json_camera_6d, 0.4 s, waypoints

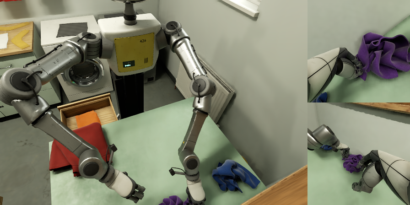R -78 348 711, 25 47 85, 75 46 -47, 49, tips 13 18 134, 25 84 135, 6 84 135, -12 84 131. L 181 479 818, -1 72 70, -36 -65 66, 0, tips 19 -51 133, 27 -65 136, 6 -65 132, -11 -62 131. Base. Camera 1748, 5 -66 -75
{"right": {"position": [-0.078, 0.348, 0.711], "rotation": [0.611, -0.753, 0.242, 0.752, 0.458, -0.474], "gripper": 0.049, "thumb": [0.013, 0.018, 0.134], "index": [0.025, 0.084, 0.135], "middle": [0.006, 0.084, 0.135], "ring": [-0.012, 0.084, 0.131]}, "left": {"position": [0.181, 0.479, 0.818], "rotation": [-0.932, 0.245, -0.269, -0.363, -0.655, 0.663], "gripper": 0.000, "thumb": [0.019, -0.051, 0.133], "index": [0.027, -0.065, 0.136], "middle": [0.006, -0.065, 0.132], "ring": [-0.011, -0.062, 0.131]}, "base": [0.000, 0.000, 0.000]}

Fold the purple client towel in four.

{"right": {"position": [-0.079, 0.346, 0.711], "rotation": [0.610, -0.754, 0.245, 0.753, 0.455, -0.474], "gripper": 0.050, "thumb": [0.013, 0.018, 0.134], "index": [0.025, 0.084, 0.135], "middle": [0.006, 0.084, 0.135], "ring": [-0.012, 0.084, 0.131]}, "left": {"position": [0.180, 0.444, 0.806], "rotation": [-0.935, 0.236, -0.265, -0.354, -0.665, 0.657], "gripper": 0.000, "thumb": [0.024, -0.089, 0.109], "index": [0.021, -0.037, 0.123], "middle": [0.006, -0.061, 0.130], "ring": [-0.011, -0.061, 0.131]}, "base": [0.000, 0.000, 0.000]}
